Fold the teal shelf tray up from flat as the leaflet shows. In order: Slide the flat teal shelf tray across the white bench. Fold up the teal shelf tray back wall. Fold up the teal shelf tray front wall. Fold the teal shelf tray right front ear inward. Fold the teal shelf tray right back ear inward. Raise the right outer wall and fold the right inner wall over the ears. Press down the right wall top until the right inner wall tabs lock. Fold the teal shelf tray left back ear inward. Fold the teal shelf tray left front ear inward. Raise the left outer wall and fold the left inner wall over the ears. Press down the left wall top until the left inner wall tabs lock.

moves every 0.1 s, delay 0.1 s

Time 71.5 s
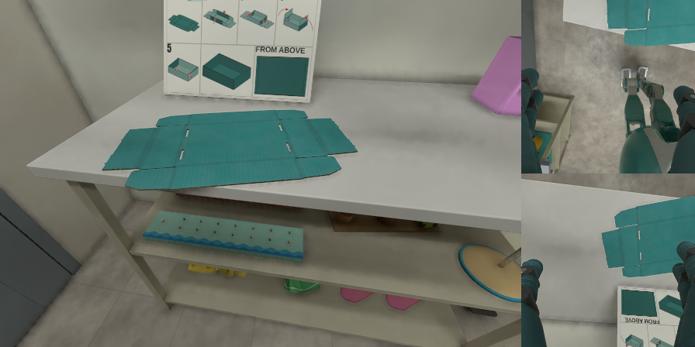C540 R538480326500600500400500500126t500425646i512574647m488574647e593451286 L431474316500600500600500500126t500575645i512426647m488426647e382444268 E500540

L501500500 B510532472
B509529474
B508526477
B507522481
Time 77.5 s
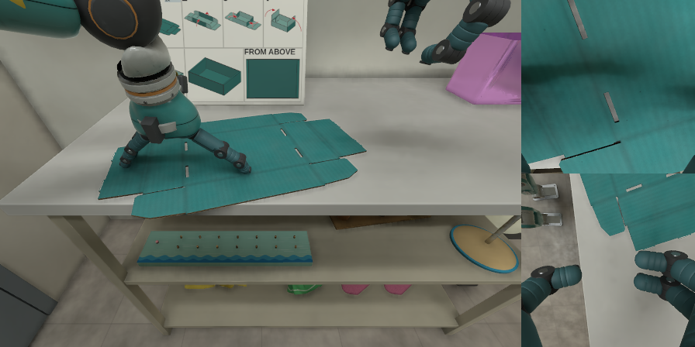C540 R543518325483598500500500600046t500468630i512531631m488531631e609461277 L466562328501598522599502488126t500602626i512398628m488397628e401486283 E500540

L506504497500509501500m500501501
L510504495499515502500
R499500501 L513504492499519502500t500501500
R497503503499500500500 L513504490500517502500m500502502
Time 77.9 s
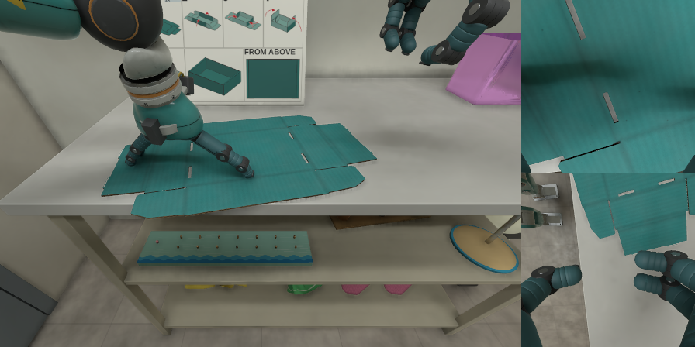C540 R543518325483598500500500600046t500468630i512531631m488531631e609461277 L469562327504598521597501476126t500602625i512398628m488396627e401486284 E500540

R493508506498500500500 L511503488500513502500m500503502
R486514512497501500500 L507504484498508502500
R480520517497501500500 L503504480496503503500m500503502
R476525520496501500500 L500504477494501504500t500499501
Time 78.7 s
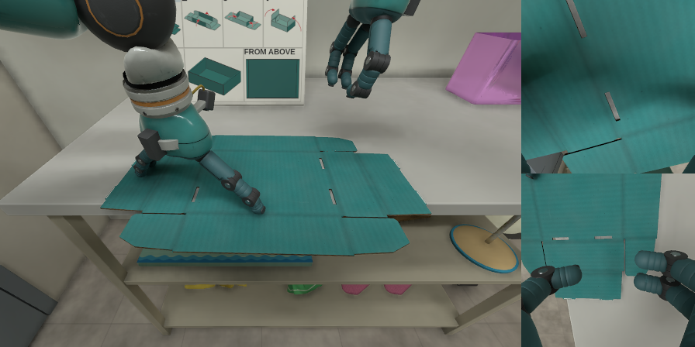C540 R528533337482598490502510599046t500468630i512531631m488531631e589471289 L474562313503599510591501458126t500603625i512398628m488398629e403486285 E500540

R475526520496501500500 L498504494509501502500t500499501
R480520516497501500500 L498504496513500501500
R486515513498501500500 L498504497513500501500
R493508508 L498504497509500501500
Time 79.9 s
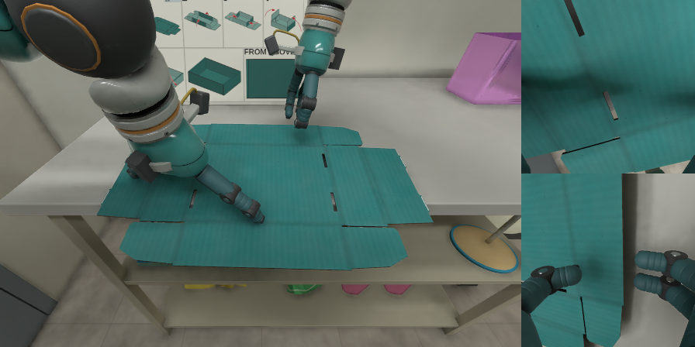C540 R515552348482596480502521598046t500468630i512531631m488531631e558482294 L474561311504596528591508459126t500602626i512397628m488398629e400487283 E500540

R501514499
R499509496
R499505492
R500503485 Lt500498502
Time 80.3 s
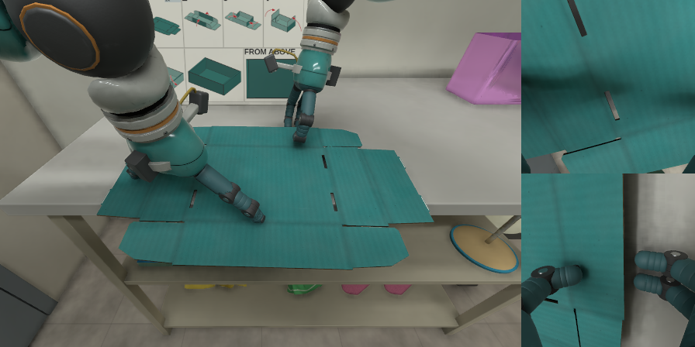C540 R515557347482596480502521598046t500468629i512531631m488531631e558485294 L474561311504596528591508459126t500603625i512397628m488399629e400487283 E500540

R501502480e529499498 L499505499499501502500t500497502
R500501485 L499503500492500499500m500499500
L499500502485499495500
Ri500499499 L499497506482497493500
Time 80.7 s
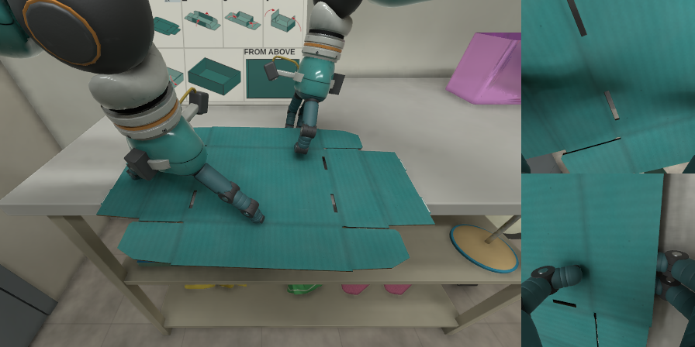C540 R515559341482596481502520598046t500468629i512532631m488531631e567485293 L474561311505597523591505459126t500602625i512397628m488398628e399486283 E500540

L500496508482496492500m500503502
Ri500498499 L502497509487493493500t500501500
L503500511494490496500t500501499
L503502512497487499500t500501499i500501501
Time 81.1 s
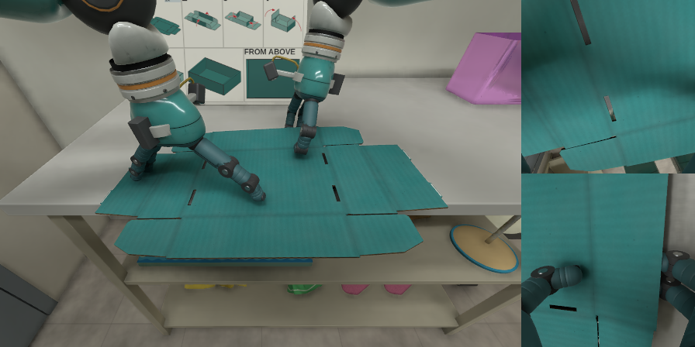C540 R515558340482596480502521598046t500468629i512532631m488531631e567485293 L474559313513599501593488466126t500601627i512397628m488396627e400485283 E500540

Ri500497498 L504503513497486499500m500503502
L504503512497486499500m500503502
R500500500i500497498 L502504510498488500500
Rt500500501 L501508507499491503500m500503502
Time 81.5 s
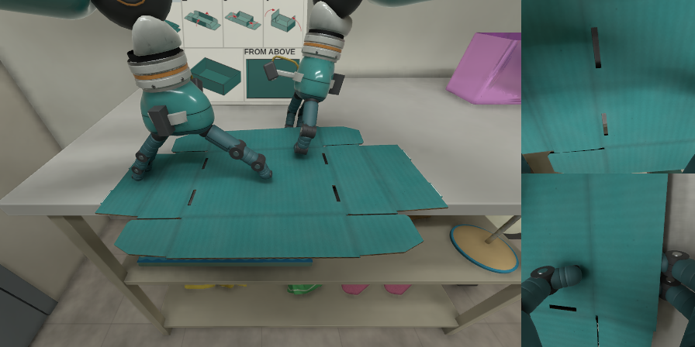C540 R515558340482596480502521598046t500468629i512532631m488531631e567485293 L475559319511599500598489486126t500602626i512397628m488397628e404485285 E500540

L501512505500494506500
L501515503500496508500
Ri500497499 L500517502500497508500
Ri500495498 L500515501500498505500i500502501
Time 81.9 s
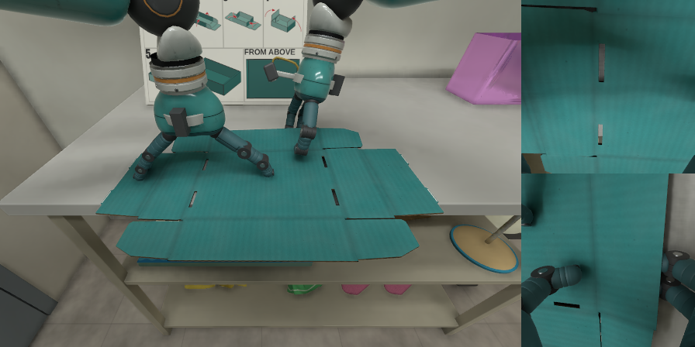C540 R515559340482596480502521598047t500468630i512533631m488531631e567485293 L476562321501600501600499496126t500602625i512397628m488398628e410486288 E500540

hold
R499498500i500494497 Li500502501
R499497499i500493497 Lm500502501
R499491498502500500500m500499499
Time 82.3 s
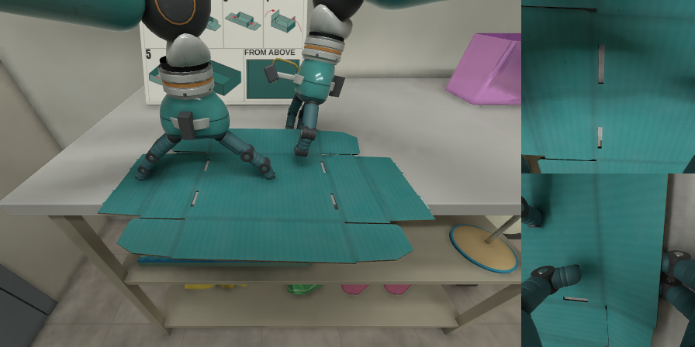C540 R515559340482596480503521598048t500468630i512534632m488531631e567486293 L476563322499600501600501496126t500602625i512398629m488398629e412486288 E500540

R499486495503500500500i500492496
R499484491504500500500
R499485488505500500500i500492496 Lt500499501m500501501
R499489486505499500500i500492496
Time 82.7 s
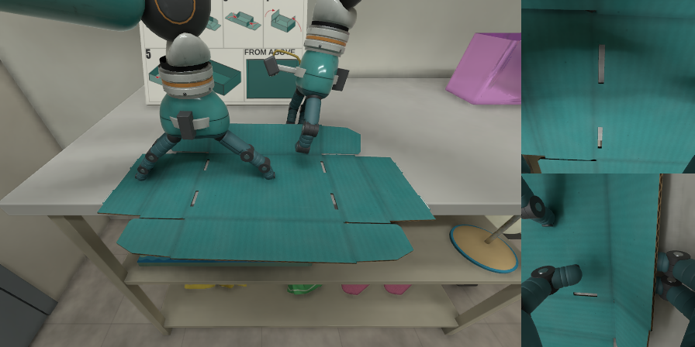C540 R515555338483597483503518598047t500468630i512533631m488532631e573483293 L476563322499600501600501496126t500602625i512398629m488398629e412486289 E500540

R500493483505499500500m500498499
R500497481505500500500i500492497
R500500481504500500500
R500505481504500500500m500497499 Li500501500
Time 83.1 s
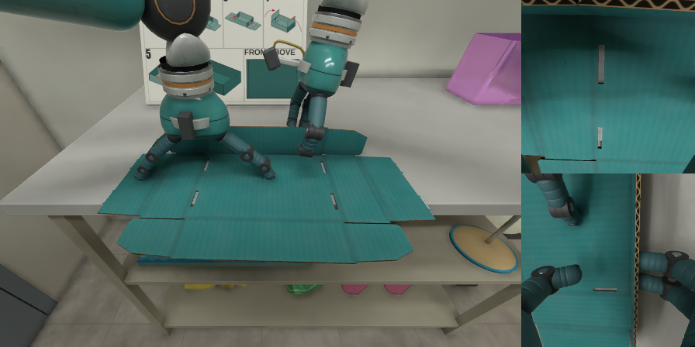C540 R515552331483598491503510599046t500468630i512531629m488532631e582481291 L476563322499600501600501496126t500603625i512398629m488398628e412486288 E500540

R500508482504500500500 Li500501500
R500510484503500500500i500494499e510501496 Lt500498501i500500499
R500509488502500500500i500496500m500496499e507500497 Li500500499
R502499497502500500500i500498500m500495499
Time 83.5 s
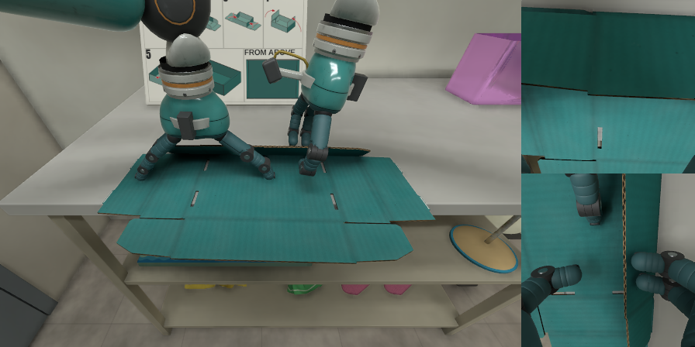C540 R514554324483598497503504600045t500468630i512527628m488533631e587481289 L476563322499600501600501496126t500602625i512398629m488398628e412486289 E500540

R503489500503499500500i500498500m500494499 Lt500499501
R505478489508497500500i500499500m500494499
R507473474512495500500i500500501
R506483466513494500500i500503501m500498500
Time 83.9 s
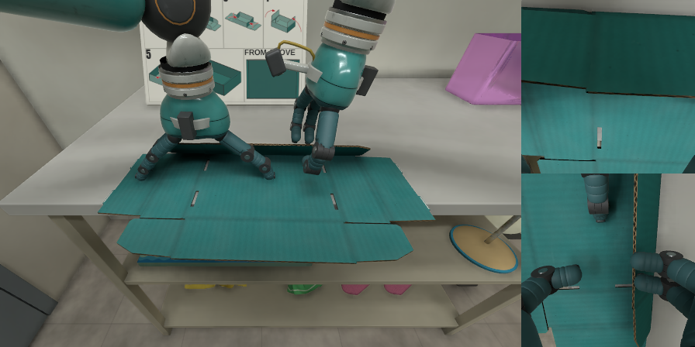C540 R515549322482598504501496600043t500468630i512527629m488530630e591478288 L476563322499600501600501496126t500602625i512398629m488397628e412486288 E500540

R503496465513494500500i500504502m500502501 Li500499500
R500503465513494500500 Li500499499
R498504466513495501500
R497505470511496501500i500501500e504509496 Lm500503502
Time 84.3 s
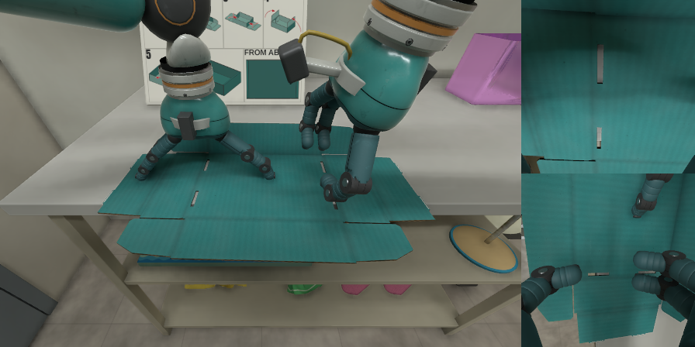C540 R517545307481595523492475596045t500468630i512530631m488529630e600476283 L476563322500600501600500496126t500602625i512396628m488397628e412486289 E500540

R497507474509497501500m500501500e501511498
R498512479507497501500 Lm500503502
R499516482506498501500
R499517487505499501500 Lt500498502
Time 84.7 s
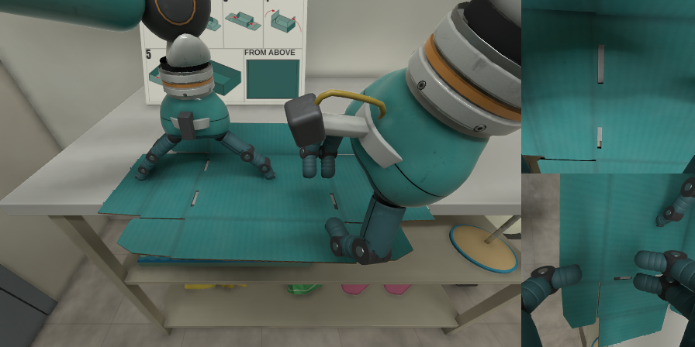C540 R516548295478591536487461591046t500468630i512531631m488531631e601482281 L476563322499600501600501496126t500602625i512397628m488398628e412486289 E500540

R499516490503499501500
R500510495
R500504499
hold
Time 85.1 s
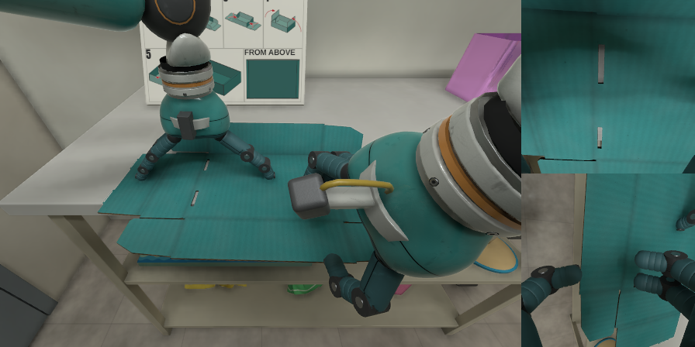C540 R515554290476588540487456589046t500468630i512531631m488531631e601489279 L476563322499600501600501496126t500602625i512398628m488398629e412486289 E500540

hold
R500500502500500500500
hold
R501505502
R501512501 L499514500
R501517501 L499515500m500502501
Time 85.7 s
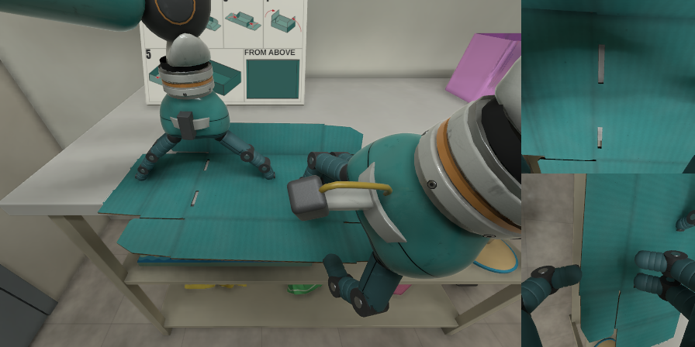C540 R515554290476588541487456589046t500468630i512531631m488531631e601489279 L476563322499600501600501496126t500603625i512398628m488398629e412486289 E500540

R501520502e499509497 L498516500
R501518504
R501515507
R500509512 Lt500497503
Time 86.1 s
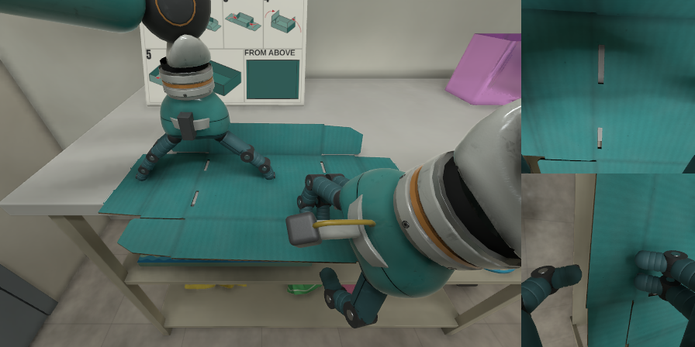C540 R516562290476588541486456589046t500468630i512531631m488531631e601493278 L476563322499600501600501496126t500603625i512398628m488398629e412486289 E500540

R499503519
R498497520499500500500 Li500501500
R497490514498500500500 Lm500501501
R497484507497501499500 Lt500496503
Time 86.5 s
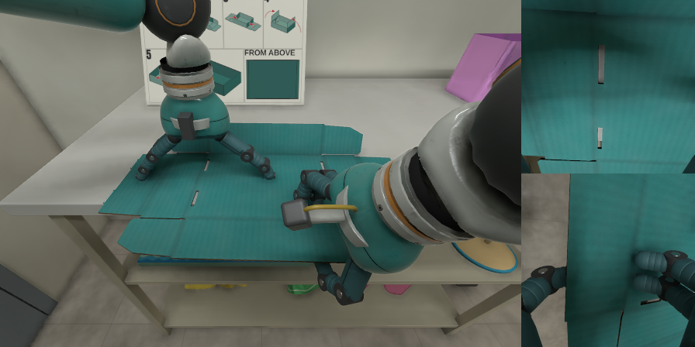C540 R515564296476588540486456589046t500468630i512531631m488530630e601493279 L476563322499600501600501496126t500603625i512398629m488398629e412486289 E500540

R498481506495503499500t500500499 L499516499
R500481510493504499500e497479509
R500481514491504500500t500504498e497476509 Li500499500m500502502
R500484517490504500500t500505497 Li500500501
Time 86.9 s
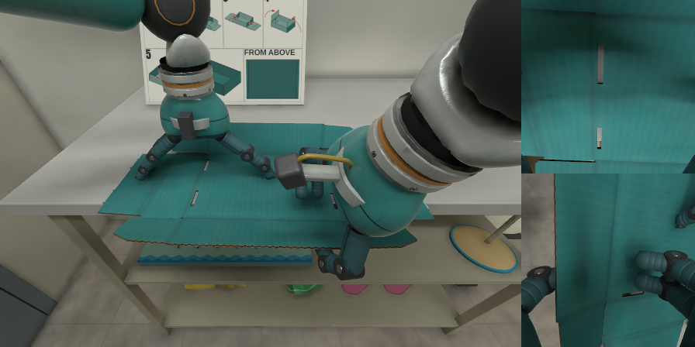C540 R515557299479591535489463592050t500464631i512531631m488531630e599486282 L476563322500600502600500496126t500602625i512398628m488397628e412486289 E500540

R500487521490505499500t500507497 Li500501501m500503502
R500490524491505499500t500507496 Lt500497503m500504503
R500495525491505500500t500508496 Li500503502m500504503
R500500526490505500500t500508496 L497516498i500503502m500504503
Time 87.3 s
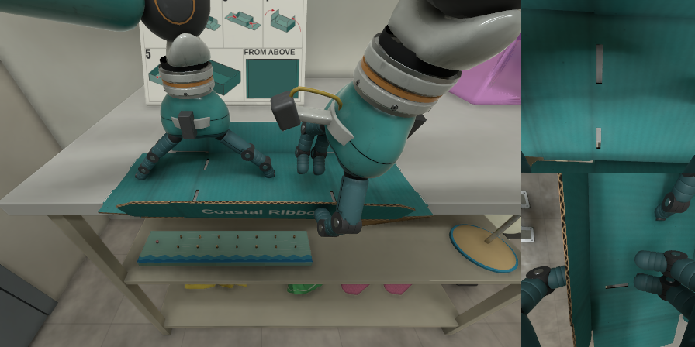C540 R516552305482596523495476597049t500464631i512531631m488531630e598479284 L476563322500600502600500497126t500602625i512396627m488397628e412486289 E500540

R501505525490505500500t500508497 Li500503502
R501508524492504501500t500508497 Li500503502
R501511521494502500500t500508497
R502508512496501499500
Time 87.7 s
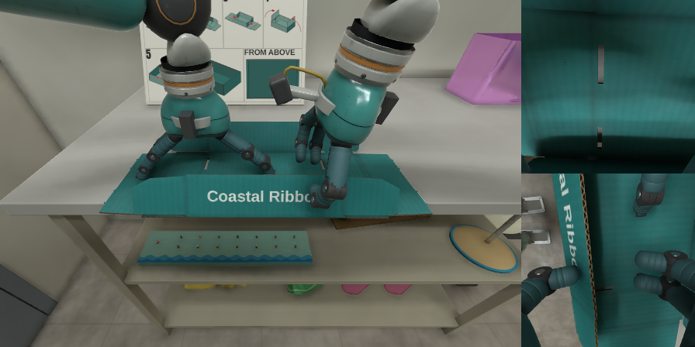C540 R516554314483598511502489599047t500467629i512531631m488531630e595479286 L476563323499600502600501498126t500602625i512397628m488397628e412486289 E500540

R504499502497500498500t500507499
R508493493498500496500t500507500
R511490482498500495500t500505501
R519494472497500493500t500502501e512488495
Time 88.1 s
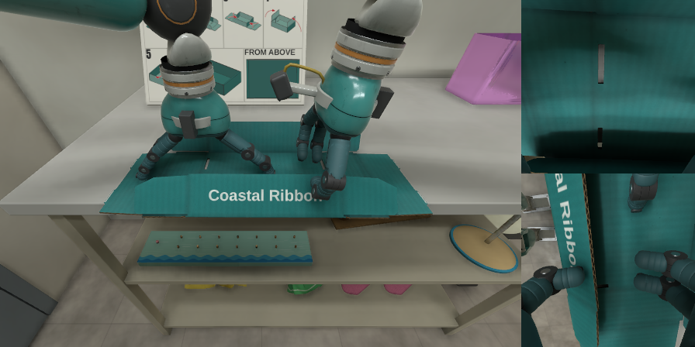C540 R517553314486599505502495600042t500472627i512531631m488531630e594479286 L476563322499600502600501498126t500603625i512398628m488398628e412486289 E500540

R531503464496500492500t500500501e518490491
R537509468496501492500t500498501
R534511480498501494500t500496501 Lt500495504
R527508491499500496500t500495501
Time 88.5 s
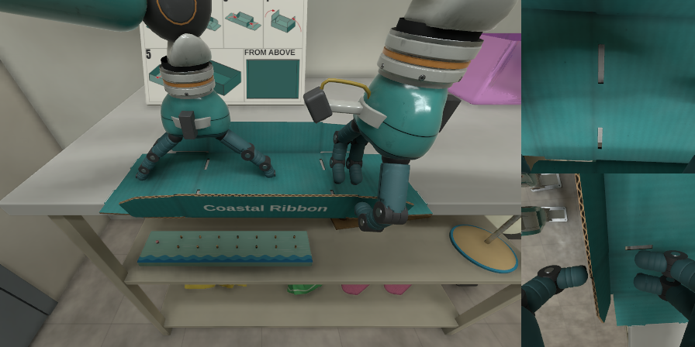C540 R529553300496600501503499600040t500473628i512531631m488531630e601475283 L476563323499600502600501498126t500603625i512398628m488398628e412486289 E500540

R522506496
R515504499
R506502501500500499500
hold
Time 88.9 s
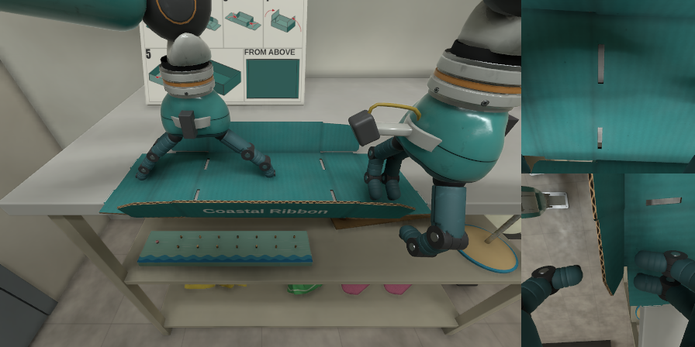C540 R539556297499600500503500600045t500469629i512531631m488531630e608474278 L476563323499600502600501498126t500602625i512398628m488398628e412486289 E500540

hold
hold
hold
R500501502
R500501503
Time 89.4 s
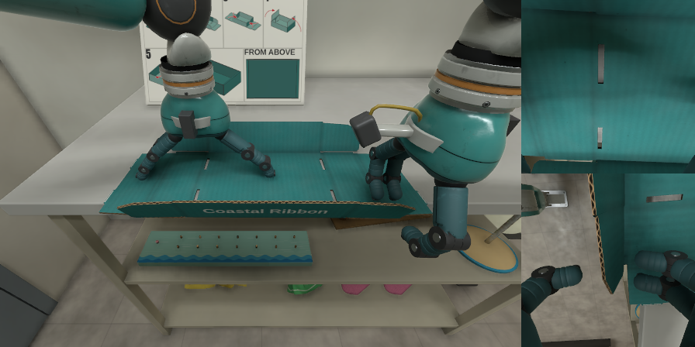C540 R539556297500600501503499600045t500468629i512531631m488531630e608474278 L476563323499600502600501498126t500602625i512398628m488398628e412486289 E500540

hold
hold
Lt500495505
R500501503
R501499513500499502500
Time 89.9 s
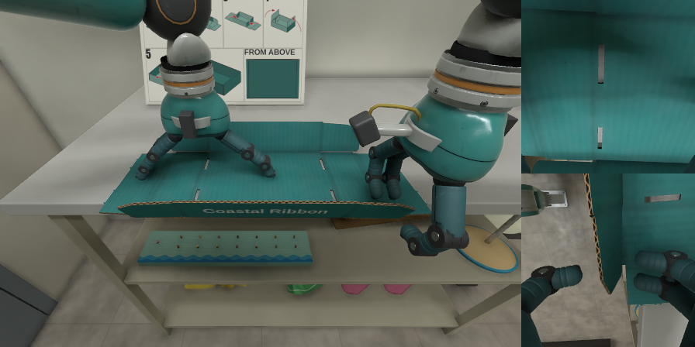C540 R539556297500600501503499600045t500468629i512531631m488531630e607474278 L476563323499600502600501498126t500603625i512398628m488398628e412486289 E500540

R501498524499498505500 Lt500494505
R499497532499499505500
R495497535500499504500 Lt500493505
R487495532500499503500
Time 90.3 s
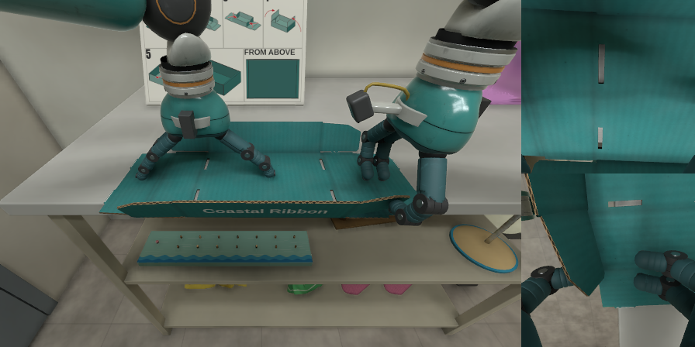C540 R539554308495600500501500600046t500468629i512531631m488531630e607474279 L476563323499600502600501498126t500603625i512398629m488398629e412486289 E500540

R479495526e479499515
R474497519
R470499513 Lt500494505
R466504507
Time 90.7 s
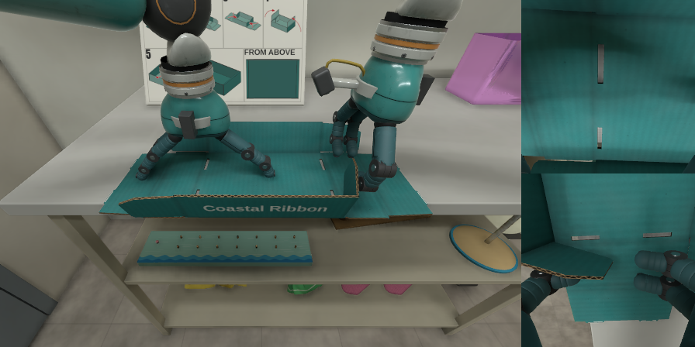C540 R530553317493600499500501600046t500468629i512531631m488531630e599474284 L476563322499600502600501498126t500602625i512398628m488398628e412486289 E500540

R466505505
R482498506
R502490510
R517485513
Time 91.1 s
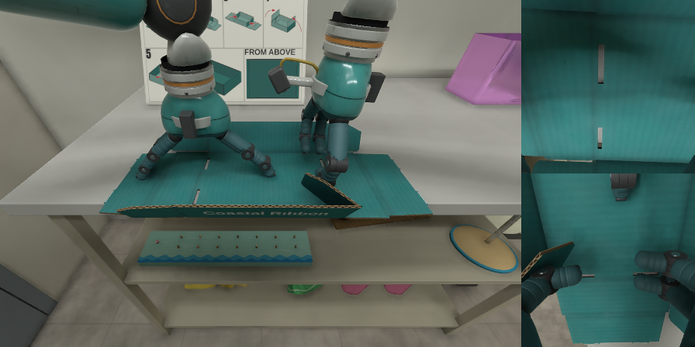C540 R520552320493600500500500600046t500468629i512531631m488531630e589477289 L476563322499600502600501498126t500602625i512398628m488398628e412486289 E500540

R523484516
R525487521500502500500
R526492527500504500500e507491497
R525496531499507500500
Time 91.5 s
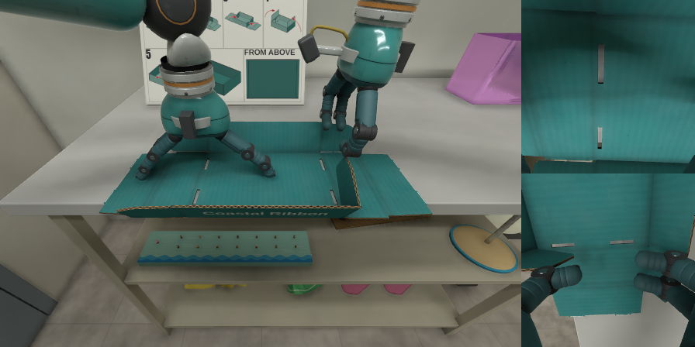C540 R529546327492600500502500600046t500468629i512531631m488531630e594473287 L476563323499600502600501498126t500602625i512398628m488398628e412486289 E500540

R524499532499509500500
R519508530499511500500
R514516527499513499500 Lt500493506
R507524516499513499500
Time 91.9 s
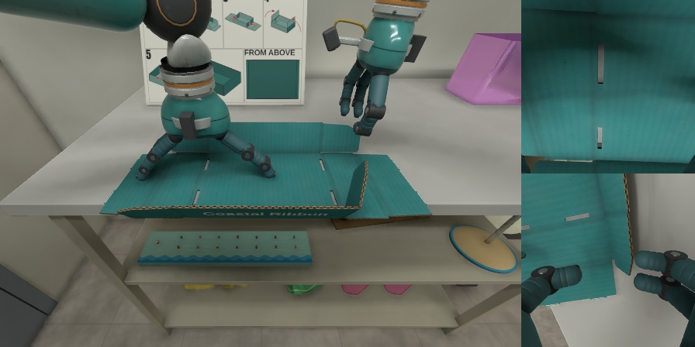C540 R539547340492600500517502599046t500468629i512531631m488531630e593472287 L476563323499600502600501498126t500602625i512398628m488398628e412486289 E500540

R501526503499513500500
R499517491499513500500
R498506483499512500500
R496499477500510500500
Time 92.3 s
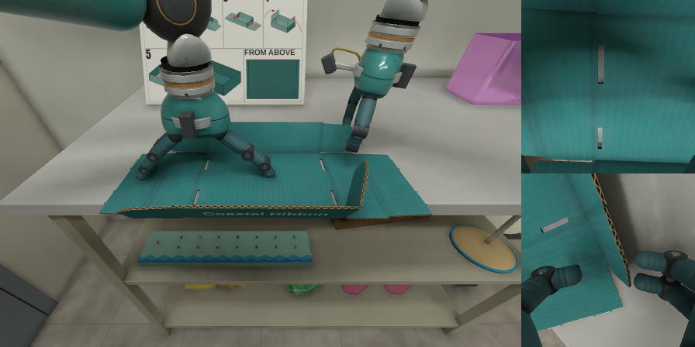C540 R540555339493600499536503593046t500468629i512531631m488531630e592478288 L476563322499600502600501498126t500602625i512398628m488398628e412486289 E500540

R493497473499507500500e513493495
R486496474499504500500e506493498 Lm500504503
R479495478
R473496484
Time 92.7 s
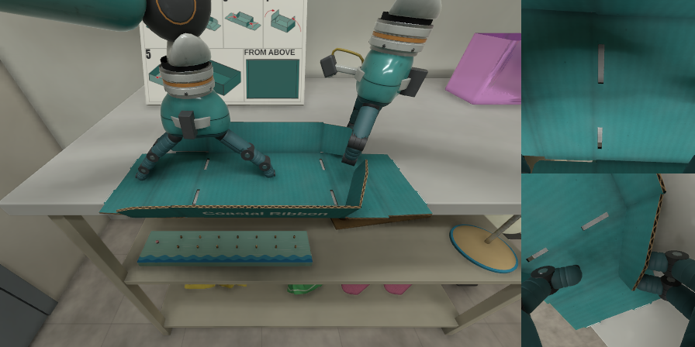C540 R535553328493600500544503590046t500468629i512532631m488531631e597475286 L476563322499600502600501498126t500602625i512398629m488398628e412486289 E500540

R469500490 Lt500492506
R465504495
R466505498
R481499499i500498499
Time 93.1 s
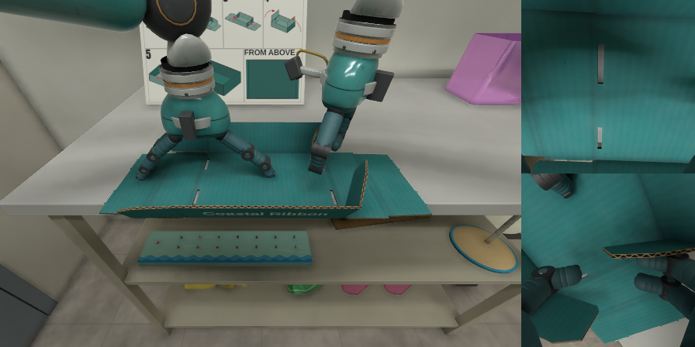C540 R521553324493600500544503590046t500468629i512532631m488531631e590476289 L476563322499600502600501498126t500602625i512398628m488398628e412486289 E500540

R499491499
R512483497
R521478495500498500500e522482493
R539476492500493500500i500501500e536478484
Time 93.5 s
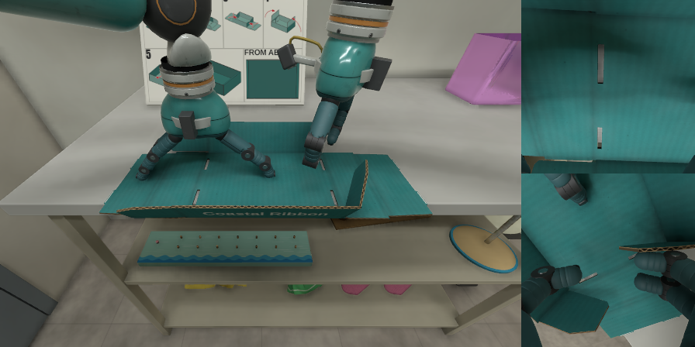C540 R522547322493600500544503590045t500468629i512530630m488531631e589475289 L476563322499600502600501498126t500602625i512398628m488398628e412486289 E500540

R553480488501487500500
R548494484507484498500
R533511480513484495500
R523524479519485493500
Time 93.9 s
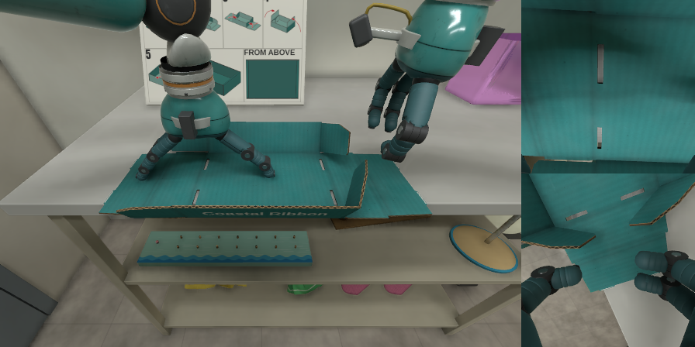C540 R541542316494600507526495597046t500468629i512531630m488531631e606467280 L476563323499600502600501498126t500602625i512398628m488398628e412486289 E500540

R519529480524485493500
R514527482523487494500 Li500501501
R510521487519491495500
R505512494511495497500
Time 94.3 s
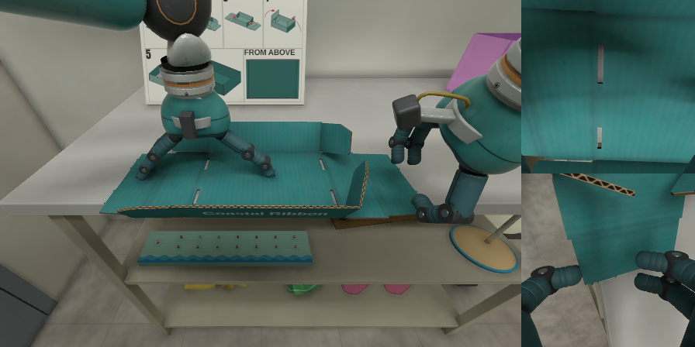C540 R548553308499593538504462592046t500468629i512531630m488531631e616472271 L476563323499600502600501498126t500602625i512397628m488397628e412486289 E500540

Li500502502
Lt500493506i500503502
hold
R500502502
R500508502
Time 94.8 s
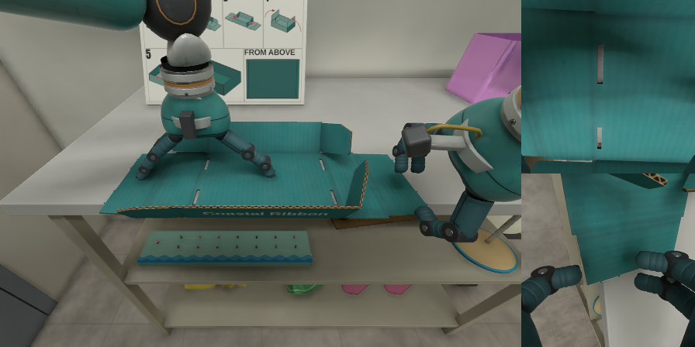C540 R549554307500590544500456590046t500468629i512531630m488531631e618475269 L476563322499600502600501498126t500602625i512397628m488397628e412486289 E500540

R499514502
R500518502 Lt500492507i500502502
R500518502e496508503
R500515504e496506503
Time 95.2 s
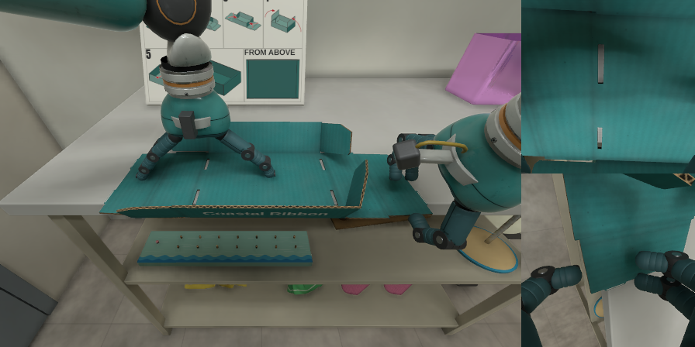C540 R549559307500590544500456590046t500468629i512531630m488531631e617478269 L476563322499600502600501498126t500602625i512397628m488398628e412486289 E500540

R500510507
R500505513
R500501517500499500500
R498492513499493500500 Li500503503m500504504
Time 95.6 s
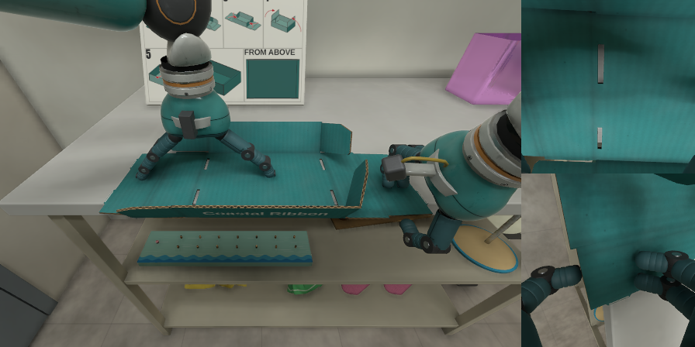C540 R549564310500590544500456590046t500468629i512531630m488531631e615480270 L476563323499600502600501498126t500602625i512397628m488397628e412486289 E500540

R497484506498486500500 Li500504503
R494476505498481499500 Lm500505504
R489472506497479499500
R483470505497479499500
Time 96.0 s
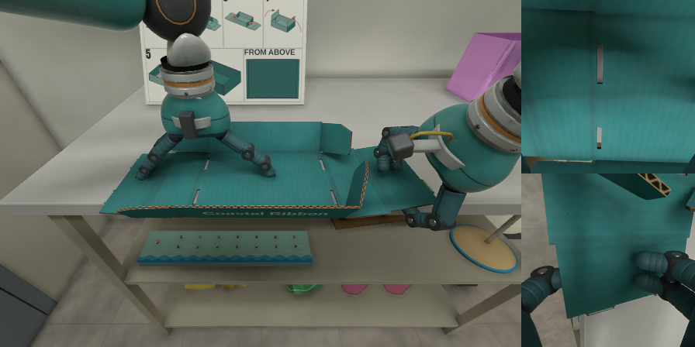C540 R548557313493591541484458589046t500468630i512531630m488531631e617473270 L476563323500600502600500498126t500602625i512397628m488397628e412486289 E500540

R478472503496481499500e492475509
R474476501494483498500e485478515 Lt500491507
R470480500493485497500 Li500504503m500505504
R466487499493485496500
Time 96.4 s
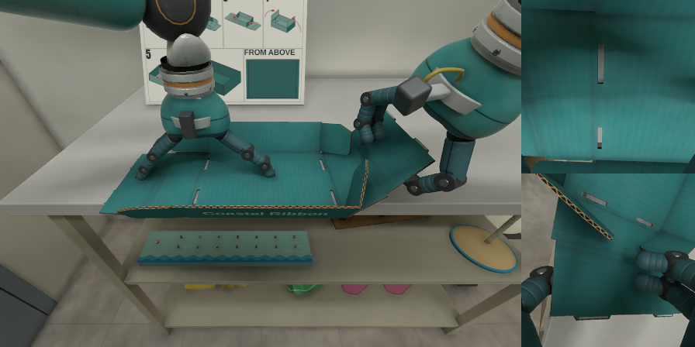C540 R538545314484593532458464583047t500467630i512531630m488531631e613463274 L476563323499600502600501498126t500602625i512397628m488397628e412486289 E500540

R464492499493485495500 Lm500506504
R465497499493487495500t500502500
R470501497494490496500
R480501481496492497500 Lm500505504
